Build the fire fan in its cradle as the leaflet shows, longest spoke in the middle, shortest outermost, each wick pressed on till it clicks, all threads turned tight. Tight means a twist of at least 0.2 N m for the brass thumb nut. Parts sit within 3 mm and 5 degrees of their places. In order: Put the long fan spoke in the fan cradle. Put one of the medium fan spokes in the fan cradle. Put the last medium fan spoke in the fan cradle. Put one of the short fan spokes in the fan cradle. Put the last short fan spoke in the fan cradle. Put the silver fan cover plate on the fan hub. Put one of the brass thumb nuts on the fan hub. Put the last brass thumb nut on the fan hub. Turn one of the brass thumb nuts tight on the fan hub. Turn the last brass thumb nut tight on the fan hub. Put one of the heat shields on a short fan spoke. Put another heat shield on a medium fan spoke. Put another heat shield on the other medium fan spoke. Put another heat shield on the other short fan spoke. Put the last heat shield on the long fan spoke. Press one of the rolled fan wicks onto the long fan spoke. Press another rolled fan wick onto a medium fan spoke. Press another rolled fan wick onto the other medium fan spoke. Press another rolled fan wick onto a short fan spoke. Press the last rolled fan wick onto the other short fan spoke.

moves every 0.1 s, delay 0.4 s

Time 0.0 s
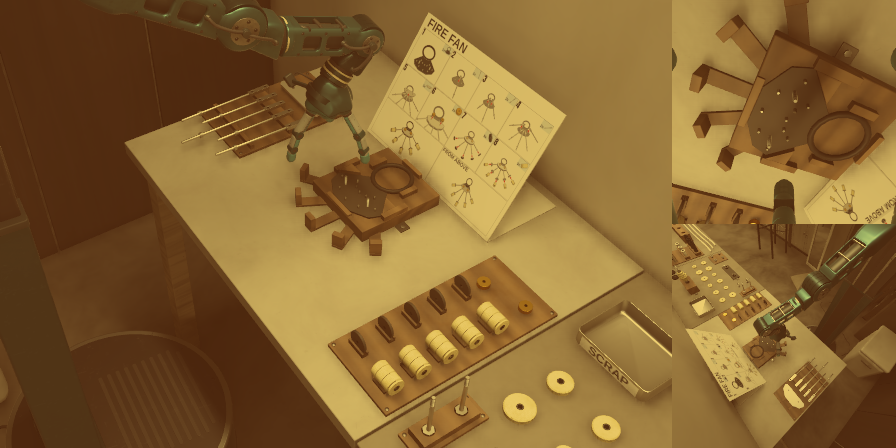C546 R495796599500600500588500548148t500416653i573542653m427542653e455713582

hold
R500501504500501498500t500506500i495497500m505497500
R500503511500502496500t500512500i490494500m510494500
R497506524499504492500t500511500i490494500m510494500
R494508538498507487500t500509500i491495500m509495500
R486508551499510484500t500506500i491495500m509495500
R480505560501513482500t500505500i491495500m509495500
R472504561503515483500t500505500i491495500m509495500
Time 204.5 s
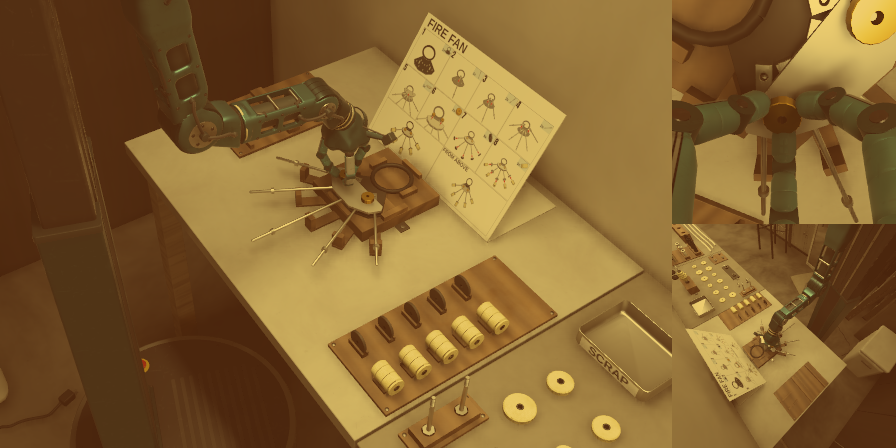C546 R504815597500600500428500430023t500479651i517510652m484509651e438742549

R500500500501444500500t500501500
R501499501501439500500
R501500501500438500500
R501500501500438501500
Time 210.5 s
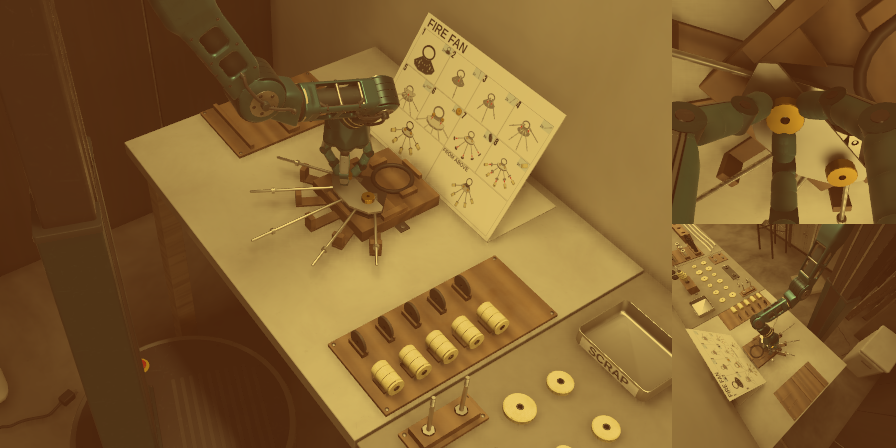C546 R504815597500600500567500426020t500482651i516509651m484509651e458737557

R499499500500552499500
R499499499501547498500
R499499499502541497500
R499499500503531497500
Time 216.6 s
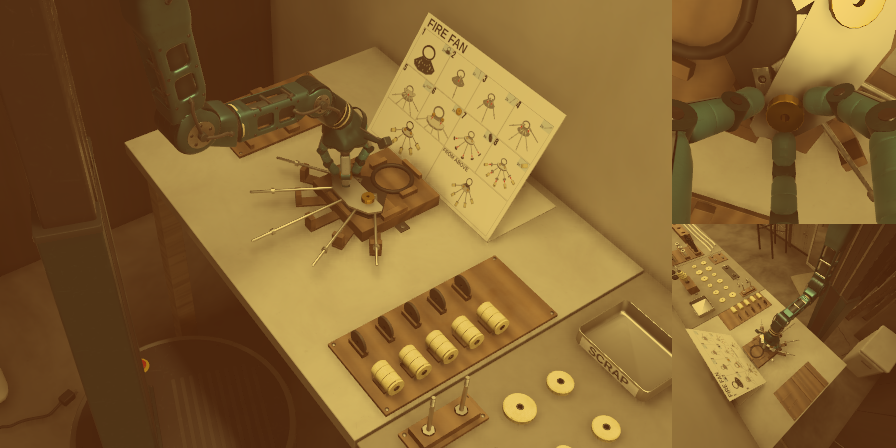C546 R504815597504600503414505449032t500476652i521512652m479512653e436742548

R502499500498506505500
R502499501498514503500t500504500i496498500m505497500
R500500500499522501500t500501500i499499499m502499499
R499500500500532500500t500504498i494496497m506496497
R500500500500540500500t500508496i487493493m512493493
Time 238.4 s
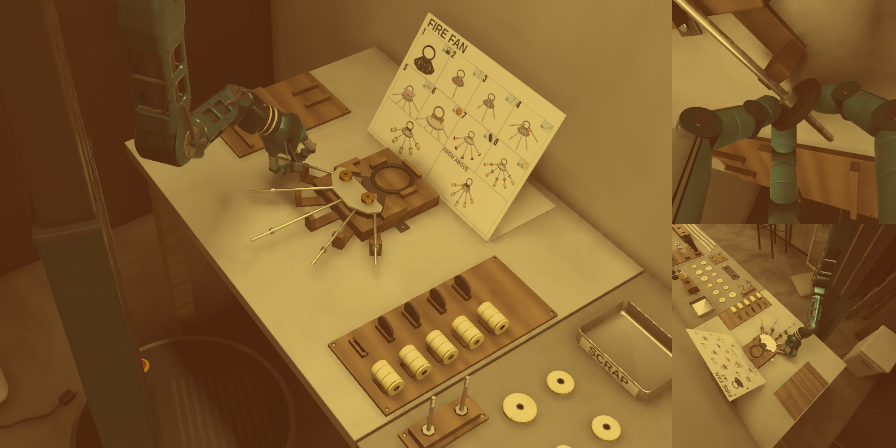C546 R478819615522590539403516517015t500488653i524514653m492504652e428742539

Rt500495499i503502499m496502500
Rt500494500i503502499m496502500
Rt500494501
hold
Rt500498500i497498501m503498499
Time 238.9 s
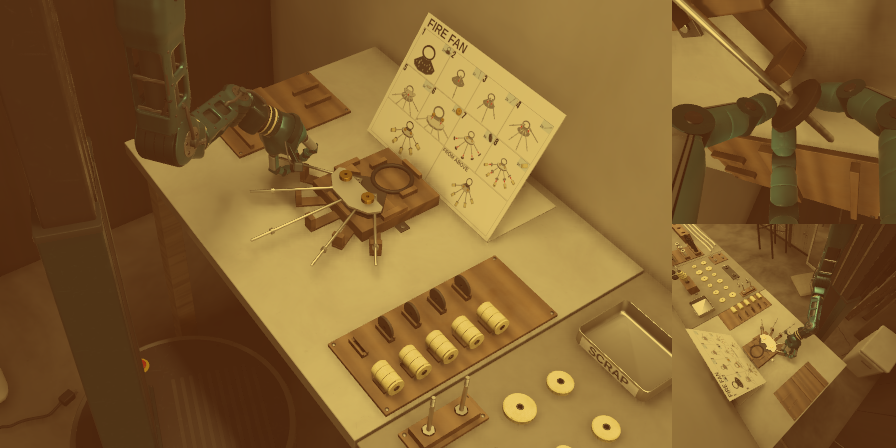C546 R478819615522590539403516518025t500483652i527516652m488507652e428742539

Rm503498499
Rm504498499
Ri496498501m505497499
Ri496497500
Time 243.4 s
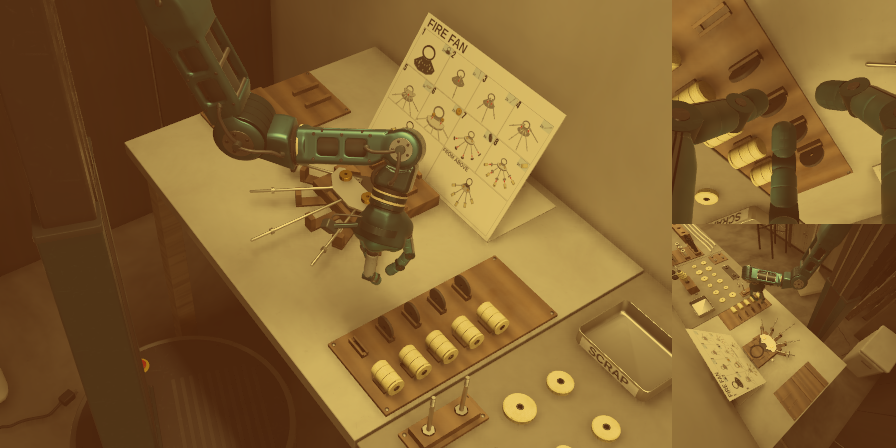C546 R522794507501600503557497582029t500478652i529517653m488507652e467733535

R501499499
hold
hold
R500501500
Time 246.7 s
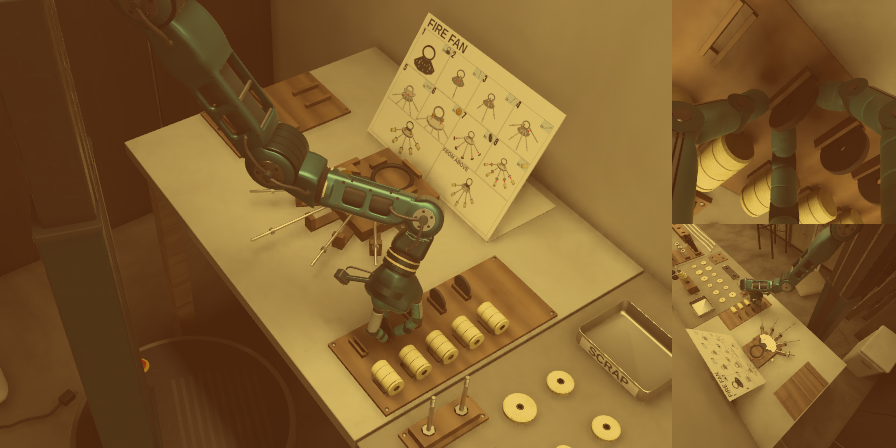C546 R524822502500600500565500576022t500482653i525515653m491505652e474747532

Rt500506499m503498499
Rt500508498m504497498
Rt500509497m506496497
Rt500511496
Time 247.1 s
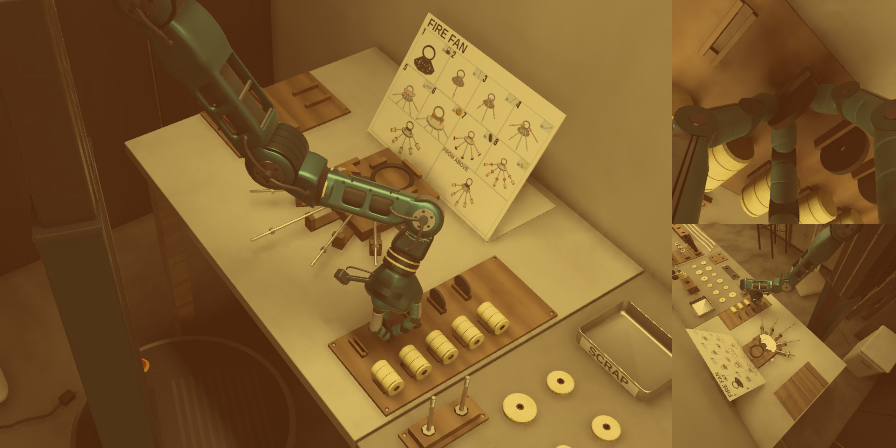C546 R524822502500600500565500576016t500487653i524514652m493504652e474747532

Rt500511494i499499500m507496496
Rm508496496
R500498501
R500487500
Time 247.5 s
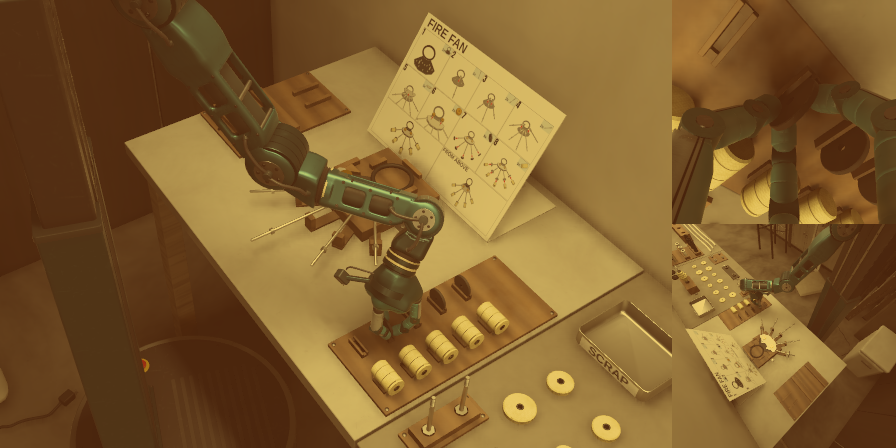C546 R524822501500600500565500576015t500489654i524514653m493504652e474747532

R500474502500499500500
R495465511500493500500
R488466524500484500500
R479478541501472500500
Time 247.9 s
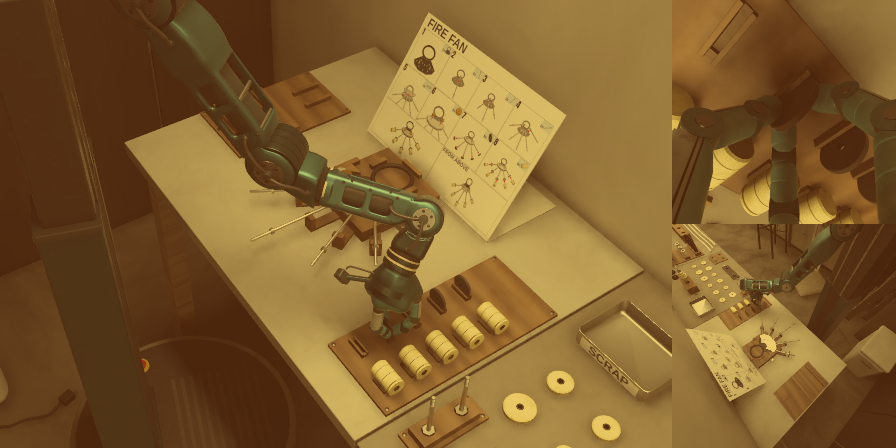C546 R524820502500600500565500576015t500489653i524514653m493504652e473747532

R472492555501464500500
R466500561500459500500
R464501560500458500500
R462501558501458500500
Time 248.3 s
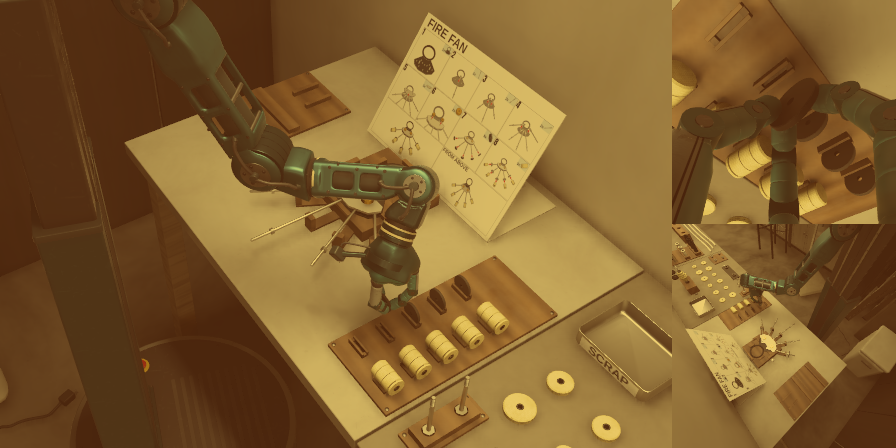C546 R520808511501600501548499588015t500489653i524514653m493504652e463753538

R460501556501458501500
R458501554501458501500
R457500552501458500500
R456500551501458500500
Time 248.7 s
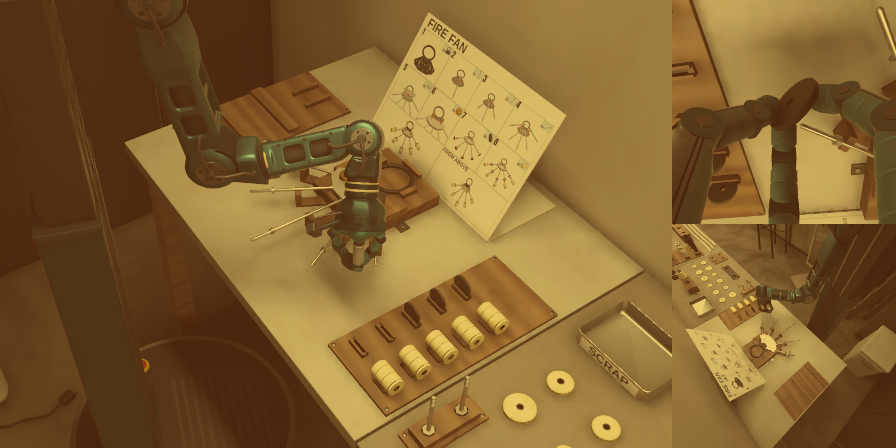C546 R506807535500600501492499600015t500489653i524514653m493504652e439760545

R455501549501458500500
R454501547501458500500
R454501545501458501500
R455501543501458501500
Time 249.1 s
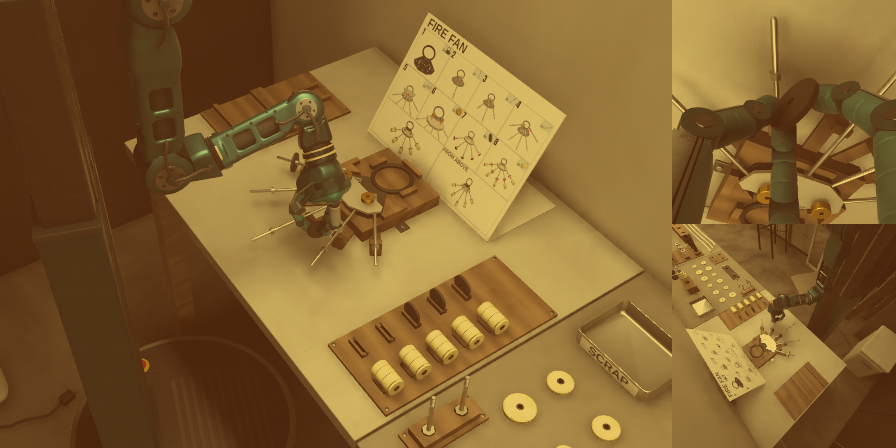C546 R486807560500600500432500573015t500489653i524514653m493504652e421759539

R455501541501458501500
R456501540501459500500
R458503537501460501500
R467514529501468501500
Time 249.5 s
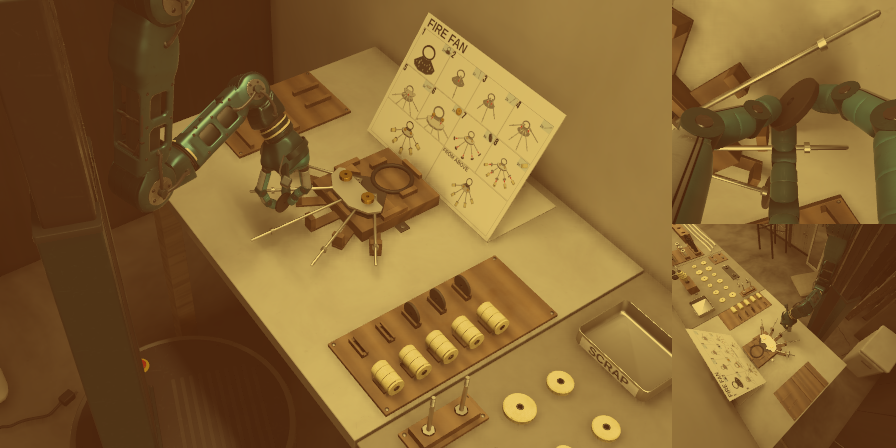C546 R470807575500600499404500530015t500489653i524514653m493504652e419757525

R477526519501478501500
R488531510501489501500
R496528504
R499517501
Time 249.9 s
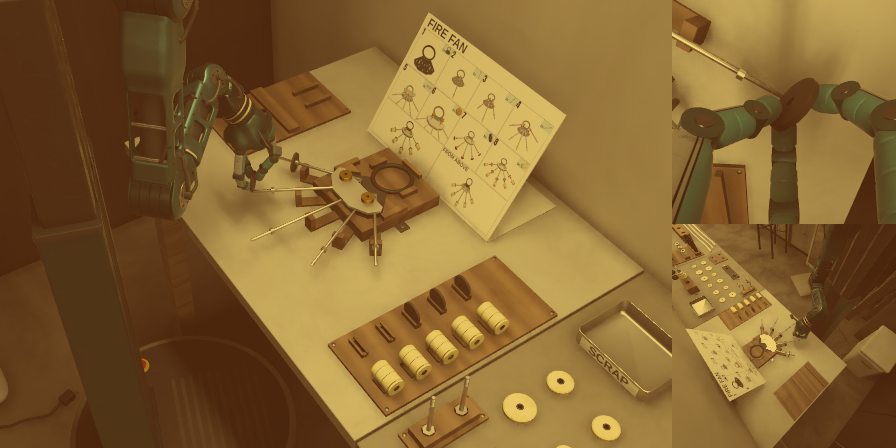C546 R454809590501600499403501476015t500489653i524514653m493504652e427757521

hold
hold
hold
R503500499500500498500
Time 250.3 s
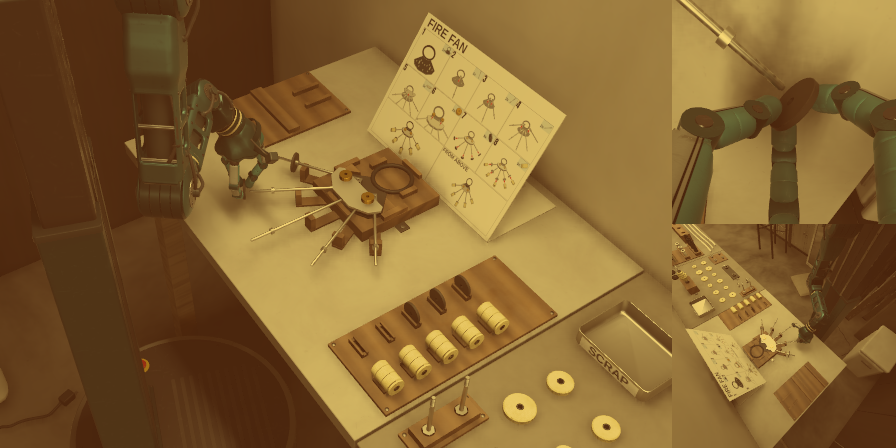C546 R451820592500600500406500467015t500489653i524514653m493504652e428757521

R506500499500499496500
R507500499
R507500500
R504500500
hold
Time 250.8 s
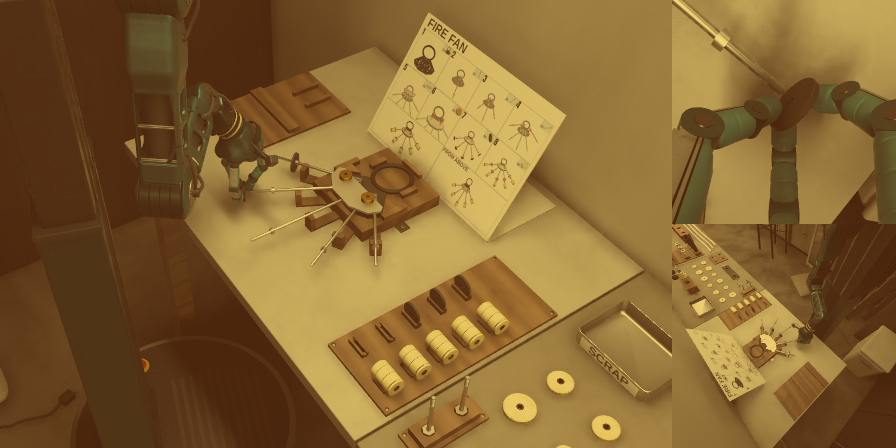C546 R452820592503600500406503467015t500489653i524514653m493504652e429757521

hold
R502500500
R504500500
R505500500
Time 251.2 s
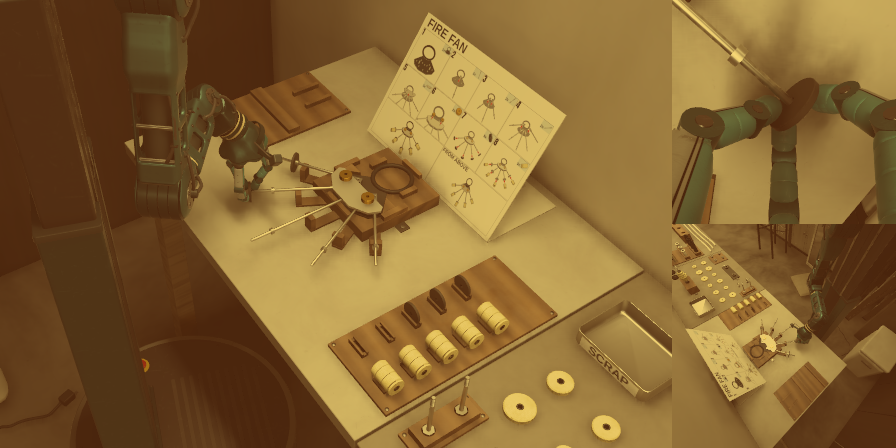C546 R454820592504600500406504466015t500489653i524514653m493504652e428757521

R506500501
R506500501
R506500500
R506500500
R506499501
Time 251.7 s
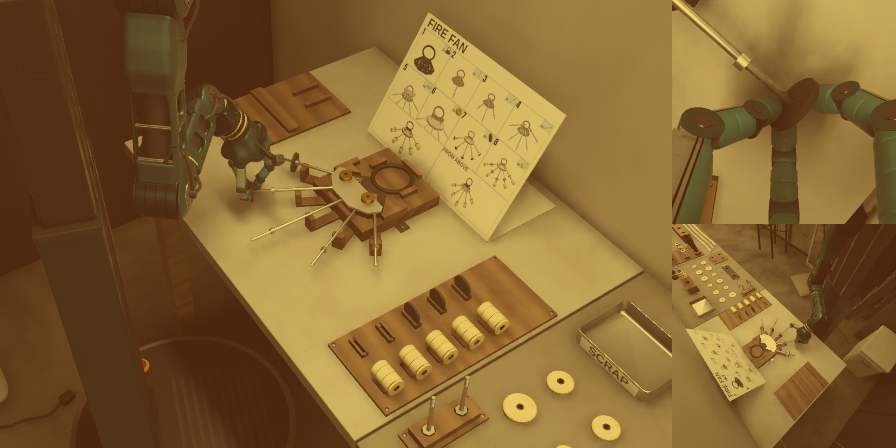C546 R455820592504600500406504466015t500489653i524514653m493504652e427757521

R506500501
R506500500
R506500500
R506499501
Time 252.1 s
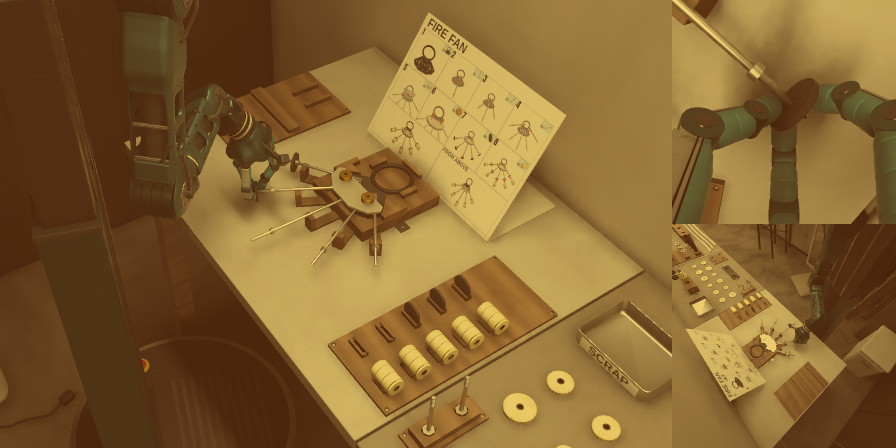C546 R458820592504600500406504466015t500489653i524514653m493504652e426757522

R506500501
R506500501
R506500500
R506500500
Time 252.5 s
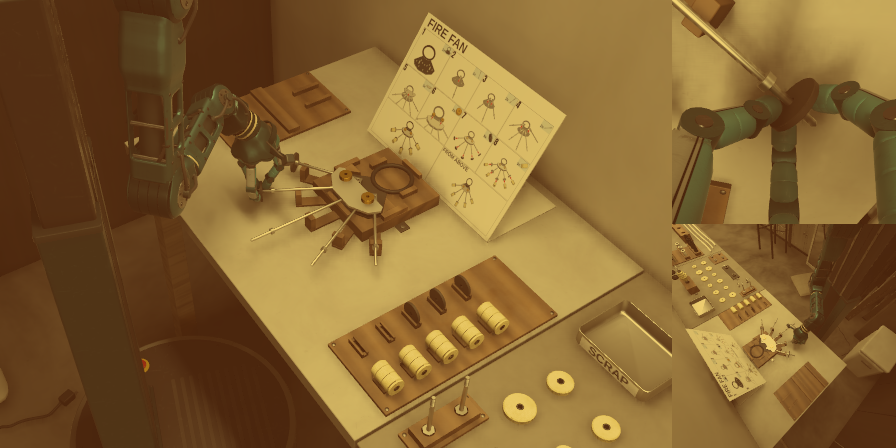C546 R460820593504600500406504466015t500489653i524514653m493504652e425757523

R506500500
R506500500
R504500500
R502500500
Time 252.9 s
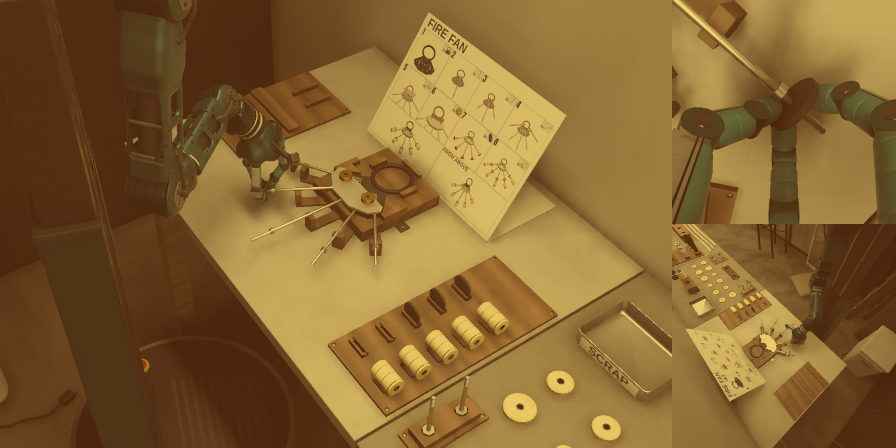C546 R463820593504600500406504466015t500489653i524514653m493504652e424757524

hold
Rt500501499m505497497
hold
Rt500496499i504502499m496502500
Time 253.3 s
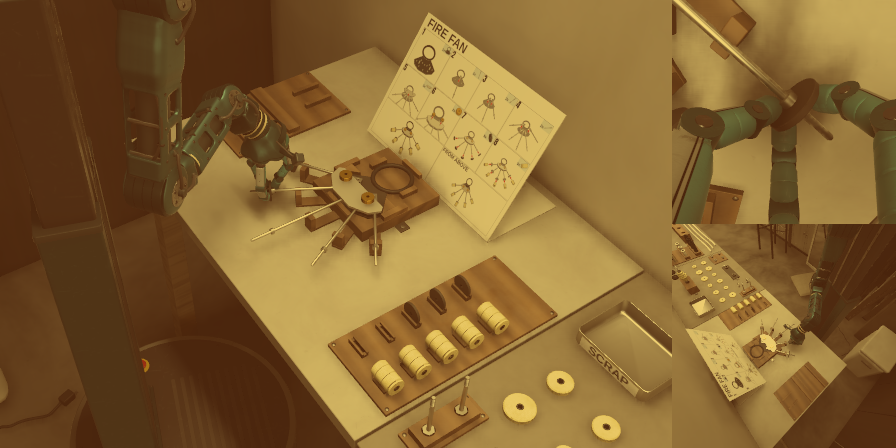C546 R464820593504600500406504466015t500489653i524514653m493504652e423758525

Rt500496499
Rt500496499
Rt500495499i505503500m496502500
Rt500493500i505503501
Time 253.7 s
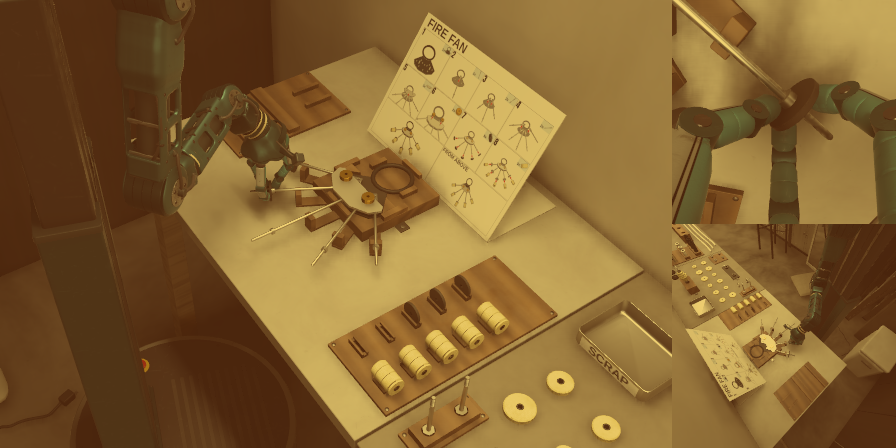C546 R464820593504600500406504466016t500487653i524514653m492504652e423758525

Ri503502502
Rt500497501i499500501m501499500
hold
hold
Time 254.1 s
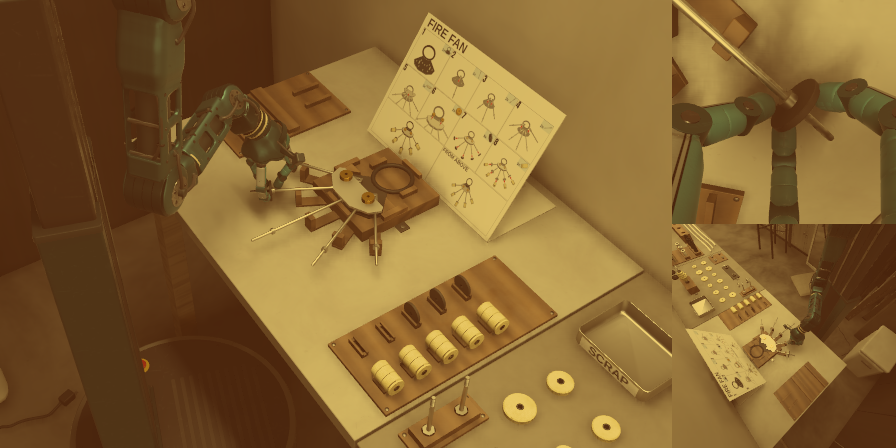C546 R465820593504600500406504466027t500482652i529517652m488507652e423758525

Ri498499499
Ri497498499
Ri496498498
Ri496497498
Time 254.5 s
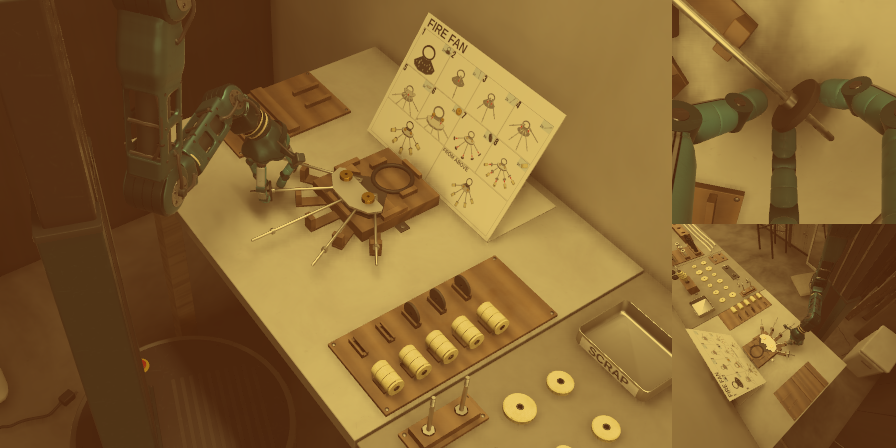C546 R465820593504600500406504466030t500478653i530517653m488507652e423758525

R500499500i496498499
R498498500i498499500
R497492500i500500502
R498481500i502501502
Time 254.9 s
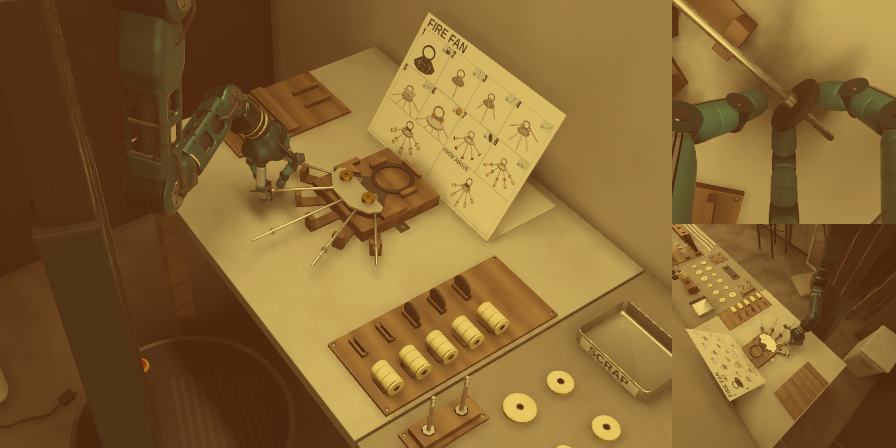C546 R465820593504600500406504466028t500478653i527516652m488507652e423758525

R504472494500506501500i503502501
R514471483501516501500
R525477471501526501500
R534485462501534500500
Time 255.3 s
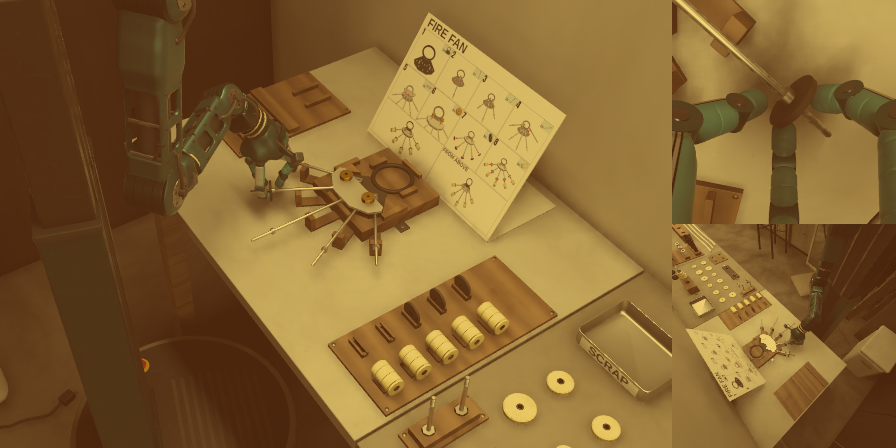C546 R464816593504600500406504466027t500478653i526515653m488507652e423757524

R539492457500539500500
R542496454500543500500
R543498453500544500500
R545499452500545500500m499500500
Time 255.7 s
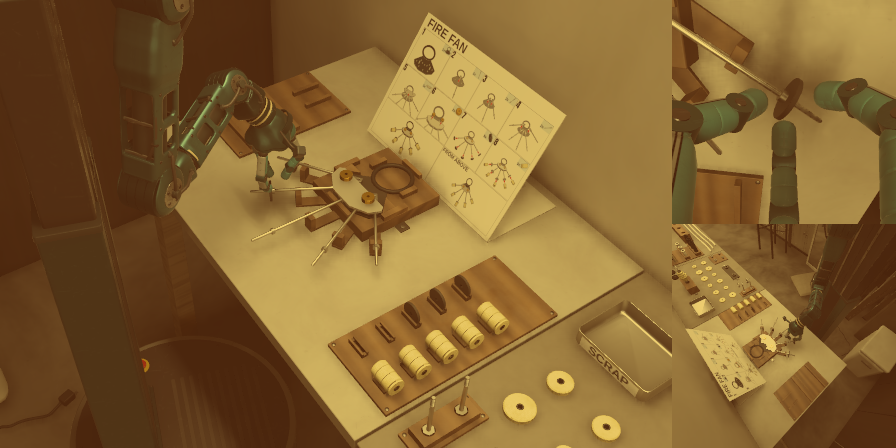C546 R473806582503600501400503498029t500478653i528516653m488507652e419757526

R545500451500546500500
R546501450500546500500
R546500450499545500500
R546500450499545501500
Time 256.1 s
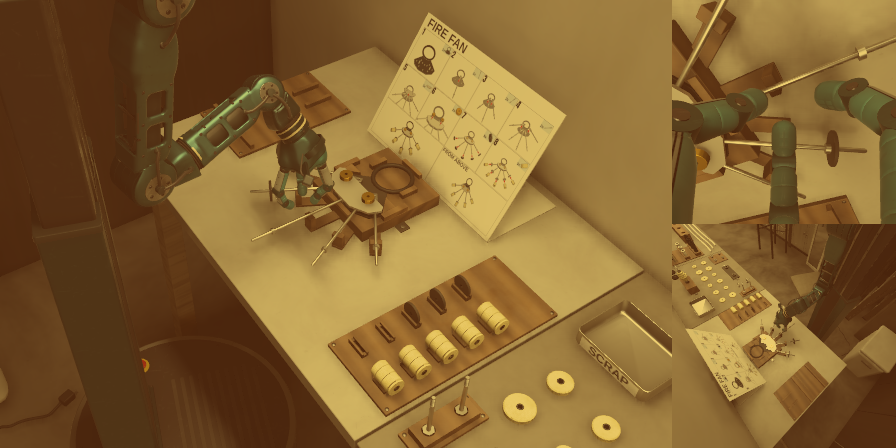C546 R490805563502600501417501556029t500478653i528516653m488507652e419759537

R545500451499545501500
R544500452499545500500
R543500453499543500500
R541501455499541501500
